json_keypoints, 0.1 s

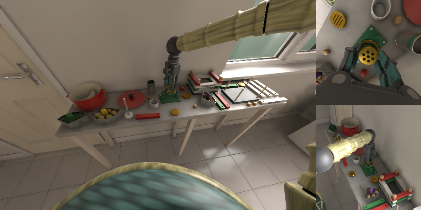R 718 59 119, 0 1 -100, 67 74 0, 50. Camera 130 17 519, 69 15 -71, 21 -98 0
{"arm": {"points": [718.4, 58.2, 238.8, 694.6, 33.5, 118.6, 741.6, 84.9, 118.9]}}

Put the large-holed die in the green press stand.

{"arm": {"points": [716.6, 58.9, 234.8, 694.5, 35.9, 114.7, 738.3, 83.8, 115.0]}}
